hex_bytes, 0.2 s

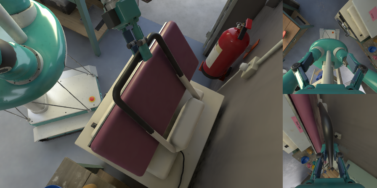R 11 421 274, 45 63 -63, 59 -74 -33, 17. L -262 280 583, 0 100 0, 28 0 -96, 96. Camera 827, 2 93 37, 100 -2 0

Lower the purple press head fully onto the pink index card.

8067017E6800800800FFF800800800800800800000
